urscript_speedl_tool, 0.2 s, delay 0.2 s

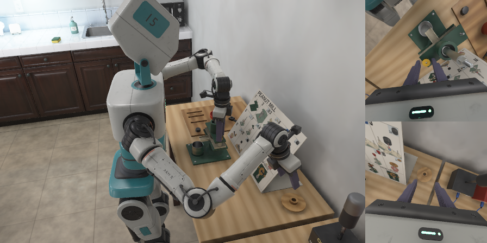R 354 744 725, 38 91 18, 42 0 -91, 60. L 147 776 1034, 1 100 1, 32 -1 95, 39. Base. Camera 924, -2 56 83, 100 3 0

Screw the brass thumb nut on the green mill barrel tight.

speedl(in_tool([0.000, 0.000, 0.000, 0.00, 0.00, 0.00]), a=5) # right
rq_move(135) # right
speedl(in_tool([0.004, 0.002, 0.000, 0.04, 0.00, -2.07]), a=5) # left
rq_move(178) # left
set_base([0.000, 0.000, 0.00])
